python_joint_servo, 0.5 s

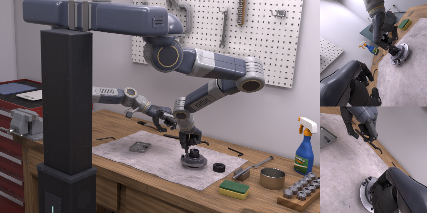R joints 37 75 -134 106 11 -52 100, 417 -105 70, 0 -1 -100, 97 24 0, 0, tips 21 44 80, 15 59 127, 6 43 74, -10 40 66, -22 39 60. L joints 57 34 -90 81 90 -38 -87, 502 38 102, 40 -32 -86, -15 90 -40, 9, tips 18 -30 106, 18 -64 108, 6 -44 74, -10 -40 66, -21 -39 60. Torso joints 788. Base. Camera -932 -956 677, 78 57 -26, 60 -80 4
right.servo_j([0.637, 1.304, -2.346, 1.844, 0.196, -0.916, 1.751])
right.gripper.move(0.000)
right.move_thumb(0.021, 0.044, 0.080)
right.move_index(0.015, 0.059, 0.127)
right.move_middle(0.006, 0.043, 0.074)
right.move_ring(-0.010, 0.040, 0.066)
right.move_little(-0.022, 0.039, 0.060)
left.servo_j([0.993, 0.599, -1.571, 1.419, 1.576, -0.668, -1.515])
left.gripper.move(0.009)
left.move_thumb(0.018, -0.030, 0.106)
left.move_index(0.018, -0.064, 0.108)
left.move_middle(0.006, -0.044, 0.074)
left.move_ring(-0.010, -0.040, 0.066)
left.move_little(-0.021, -0.039, 0.060)
torso.move(0.788)
base.move(0.000, 0.000, 0.000)

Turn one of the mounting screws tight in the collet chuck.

right.servo_j([0.536, 1.568, -2.528, 1.546, 0.034, 0.228, 1.255])
right.move_index(0.017, 0.049, 0.125)
left.servo_j([0.993, 0.599, -1.571, 1.418, 1.576, -0.667, -1.515])
left.gripper.move(0.008)
left.move_thumb(0.018, -0.031, 0.106)
left.move_index(0.018, -0.064, 0.107)
left.move_middle(0.006, -0.043, 0.074)
left.move_ring(-0.010, -0.040, 0.065)
